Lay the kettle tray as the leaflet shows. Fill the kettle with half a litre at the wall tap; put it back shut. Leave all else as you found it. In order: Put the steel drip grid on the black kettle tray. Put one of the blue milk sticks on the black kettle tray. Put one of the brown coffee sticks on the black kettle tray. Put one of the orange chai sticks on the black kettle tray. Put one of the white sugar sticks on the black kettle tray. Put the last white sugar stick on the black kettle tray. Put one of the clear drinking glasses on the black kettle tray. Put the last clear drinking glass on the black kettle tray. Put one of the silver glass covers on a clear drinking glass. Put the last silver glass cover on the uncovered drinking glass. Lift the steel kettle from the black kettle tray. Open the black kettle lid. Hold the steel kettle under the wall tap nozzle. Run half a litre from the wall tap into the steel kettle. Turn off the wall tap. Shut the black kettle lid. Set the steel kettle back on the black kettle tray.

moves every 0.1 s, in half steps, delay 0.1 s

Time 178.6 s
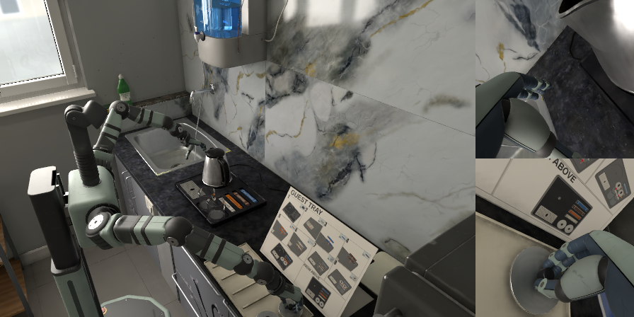C531 R538768464500600500600500505014t513525605i518552606m503551606r490549603e448693473 L440747685500600500420499440081t512519599i517403601m503402600r489401597e359665652

Rt501509497i500495498m500498499
Rt501510497m500498499
R497482501t501507498
R497462503m500498499r500499500
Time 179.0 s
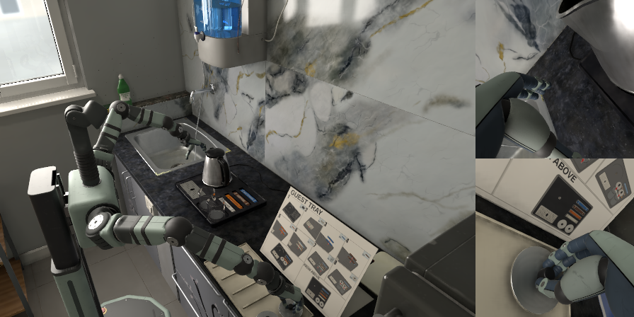C531 R539766464500600500600500505012t513527604i518552605m503551605r490547603e448692473 L440747685500600500420499440081t512519599i517403601m503402600r489401597e359665652

R491460512
R486472525
R477482549500496500500
R467486575500494500500
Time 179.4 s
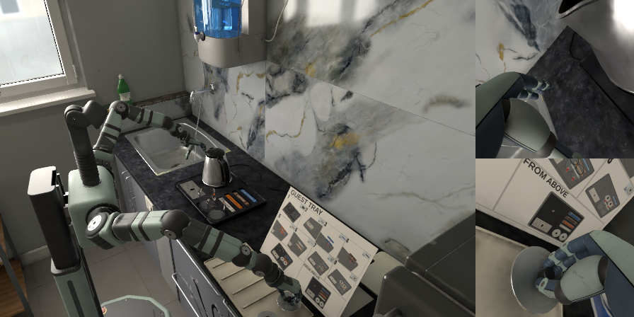C531 R535761472500600500600500507012t513527604i518552605m503551605r490546603e446684476 L440747685500600500420499440081t512519599i517403601m503402600r489401597e359665652

R457484589498494499500
R453482595500492500500
R451480595500490500500
R451480595500488500500
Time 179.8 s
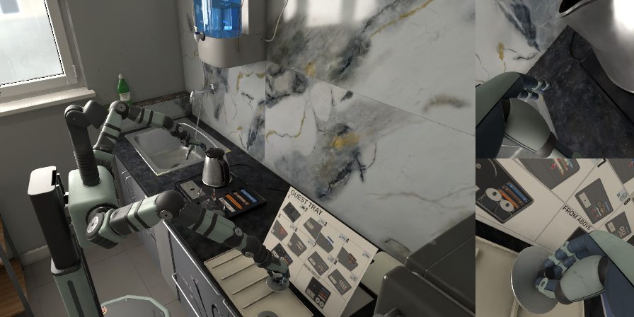C531 R525757493501600499599500513012t513527604i518552605m503551605r490546603e441671484 L439747685500600500420499440081t512519599i517403601m503402600r489401597e359665652

R451480595500486500500 L498498499
R450480597502486501500
R448480596502484501500
R448480591500484500500
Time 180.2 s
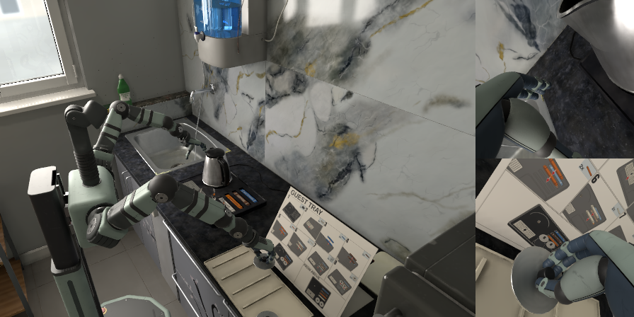C531 R514753514501600500597500524012t513527604i518552605m503551605r490546603e436662493 L440747685500600500420499440081t512519599i517403601m503402600r489401597e359665652

R450478590500484500500
R447478593499482502500
R447478593502482501500
R448476591502482501500
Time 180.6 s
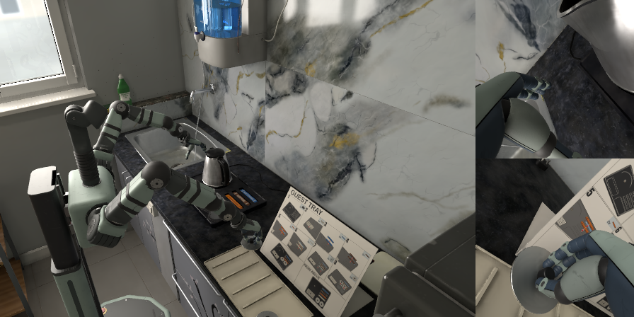C531 R503749534500600500593500537012t513527604i518552605m503551605r490546603e430656502 L439747685500600500420499440081t512519599i517403601m503402600r489401597e359665652

R447476589500480500500
R446478591500480500500
R446478591502478501500
R444476590502478501500
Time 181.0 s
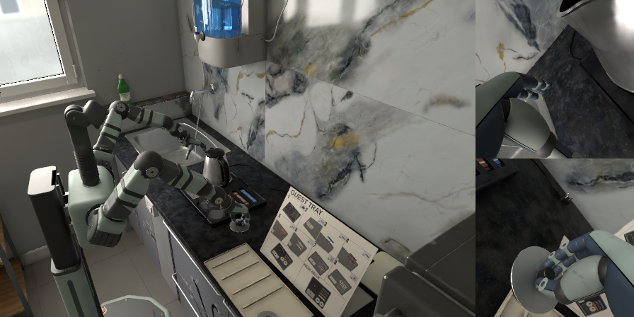C531 R492745552500600500587500549012t513527604i518552605m503551605r490546603e423652510 L439747685500600499420499440081t512519599i517403601m503402600r489401597e359665652

R445476588500478500500
R444476590500478500500
R445476588502478501500
R445476588502476501500
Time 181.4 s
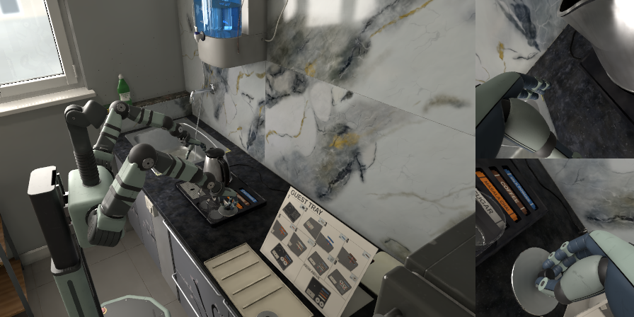C531 R480740572500600500578500563011t513527604i518550605m503551605r490546603e417650518 L439747685500600499420499440081t512519599i517403601m503402600r489401597e359665652

R443478587500476500500
R443480587500476500500
R442482589502474501500
R443484587502474501500e497514529
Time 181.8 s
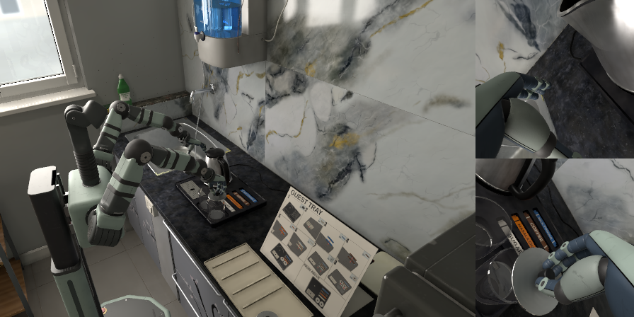C531 R466736594500600500562500578011t513527604i518550605m503551605r490546603e412651525 L439747685500600499420499440081t512519599i517403601m503402600r489401597e359665652

R447492582500472500500e510520523
R452502574501474498500e513522528
R463514552503478499500t500506499m500496499
R478524528502486501500
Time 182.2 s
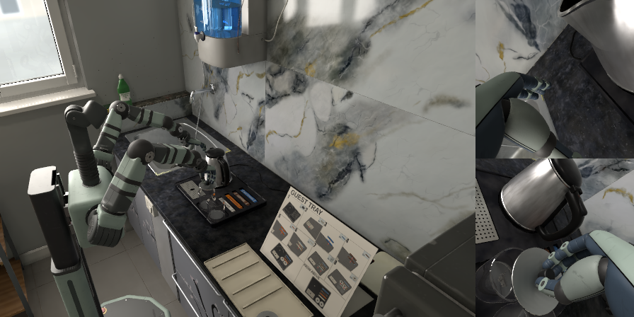C531 R457737609500600500547500588011t513527604i518550605m503551605r490546603e414654531 L439747685500600499420499440081t512519599i517403601m503402600r489401597e359665652

R490518509500492500500e519516507
R498506499
hold
hold
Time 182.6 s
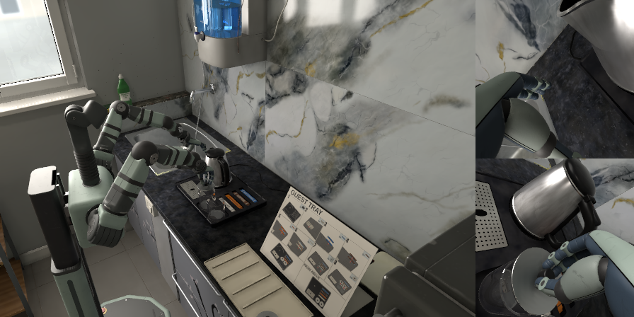C531 R456739609500600500545500589011t513527604i518550605m503551605r490546603e416656532 L440747685500600500420499440081t512519599i517403601m503402600r489401597e359665652

hold
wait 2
R500498494
hold
hold
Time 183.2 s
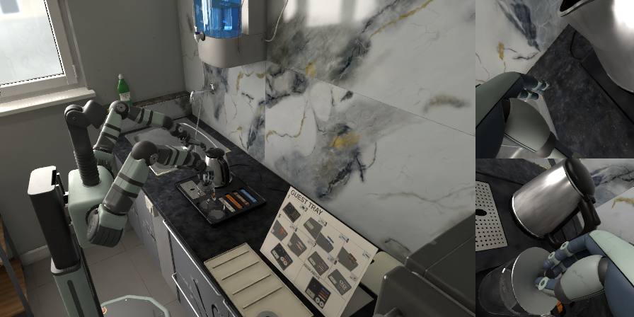C531 R457739609500600500545500589011t513527604i518550605m503551605r490546603e416656531 L439747685500600499420499440081t512519599i517403601m503402600r489401597e359665652

hold
R498512499
R498526499502502501500
R498528499
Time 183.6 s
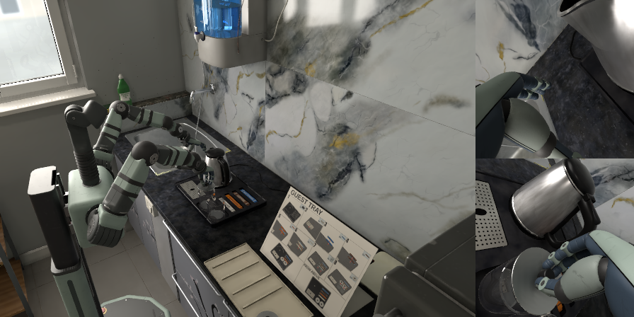C531 R456742609500600500546500589011t513527604i518550605m503551605r490546603e417657532 L439747685500600499420499440081t512519599i517403601m503402600r489401597e359665652

R499522497
R499520497
R497516497
R497510497
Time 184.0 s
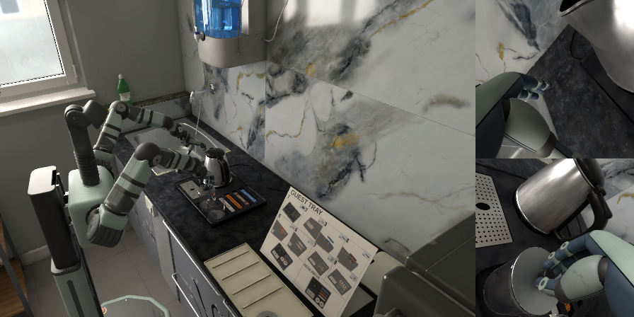C531 R457746609500600500546500589011t513527604i518550605m503551605r490546603e418659534 L439747685500600499420499440081t512519599i517403601m503402600r489401597e359665652

hold
Rt499508497m501496498
R499502497t499509497i499496499
Rt499507498i499497499m501497499
